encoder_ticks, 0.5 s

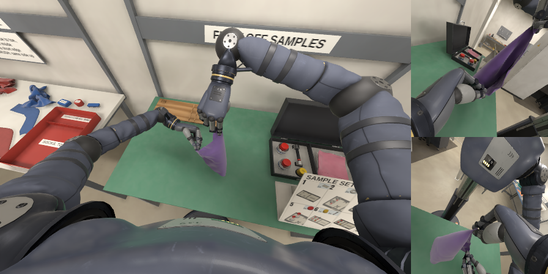R joints 86 17 -80 92 129 -99 -85, 376 -2 1284, -8 1 -100, -97 24 8, 0, tips 18 42 124, 26 52 126, 6 42 122, -10 43 56, -22 42 51. L joints 47 36 -70 71 134 -75 -29, 414 76 1088, -81 -42 -41, -45 89 -1, 0, tips 16 -43 125, 25 -51 126, 6 -48 126, -10 -43 56, -22 -41 51. Torso joints 940. Base. Head 6 57. Camera 120 7 1638, 54 5 -84, 10 -100 0
3027,2245,1140,3090,3511,927,1077,0,18,42,124,26,52,126,6,42,122,-10,43,56,-22,42,51,2578,2453,1256,2857,3573,1194,1716,0,16,-43,125,25,-51,126,6,-48,126,-10,-43,56,-22,-41,51,940,0,0,2048,2113,2699

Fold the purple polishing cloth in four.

3014,2273,1114,3132,3471,995,1118,0,18,69,111,18,34,118,4,34,117,-11,42,56,-22,42,51,2618,2521,1267,2939,3492,1259,1704,0,19,-76,110,18,-33,118,4,-34,117,-10,-43,56,-21,-41,51,940,0,0,2048,2115,2699
